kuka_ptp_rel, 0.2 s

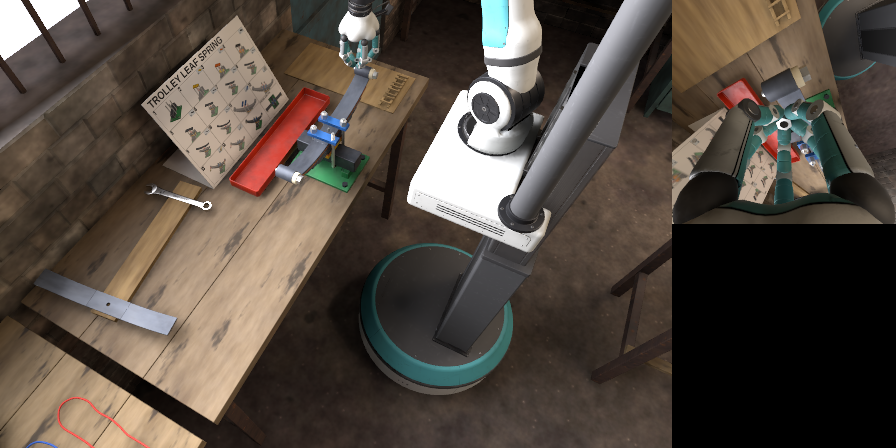R joints 23 17 119 1 45 -122, 475 -174 1090, 0 1 -100, -15 99 1, 14, tips 0 -14 145, 14 -5 146, 9 12 145, -8 12 145, -13 -4 145. Torso joints 810. Base. Camera 30 793 1923, 25 -47 -85, -88 -47 0

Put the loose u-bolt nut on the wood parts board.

PTP_REL {A1 5.05, A2 3.78, A3 -5.56, A4 0.07, A5 1.70, A6 12.26}
GRIP(0.0)
